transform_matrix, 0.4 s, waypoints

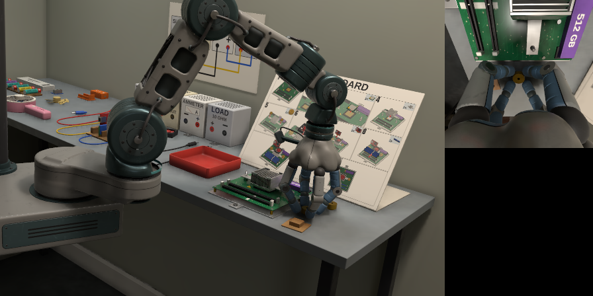R 515 -255 20, 0 0 -100, 91 -43 0, 28, tips 0 -24 157, 23 0 158, 0 23 158, -24 0 158. Base. Camera -235 -1089 469, 50 81 -29, 86 -50 9
matrix: 0.425 0.905 0.001 0.515 0.905 -0.425 0.004 -0.255 0.004 -0.001 -1.000 0.020; gripper: 0.028; thumb: 0.000 -0.024 0.157; index: 0.023 0.000 0.158; middle: 0.000 0.023 0.158; ring: -0.024 0.000 0.158
base: 0.000 0.000 0.000

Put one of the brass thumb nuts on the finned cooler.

matrix: 0.425 0.905 0.000 0.515 0.905 -0.425 0.005 -0.255 0.005 -0.002 -1.000 0.020; gripper: 0.006; thumb: 0.000 -0.017 0.156; index: 0.013 0.000 0.155; middle: 0.000 0.013 0.155; ring: -0.013 0.000 0.155
